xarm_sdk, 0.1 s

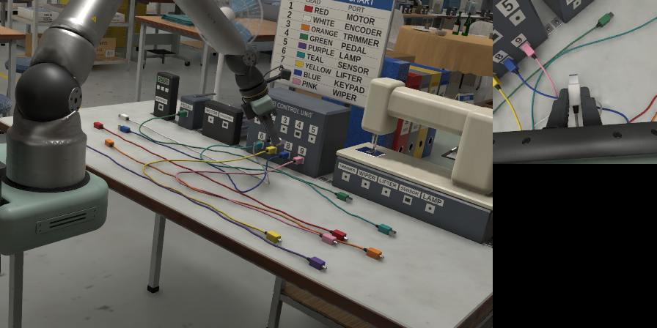R 635 -94 927, 40 -31 -86, -60 -80 1, 15. Base. Camera -615 -978 1364, 75 58 -32, 64 -76 14
arm.set_servo_cartesian([635.3, -94.2, 927.4, 179.6, -30.2, -36.8])
arm.set_gripper_position(114)
base.move(0.0, 0.0, 0.0)

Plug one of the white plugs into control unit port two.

arm.set_servo_cartesian([655.5, -59.9, 933.4, 180.1, -30.4, -28.1])
arm.set_gripper_position(0)
base.move(0.0, 0.2, 0.0)
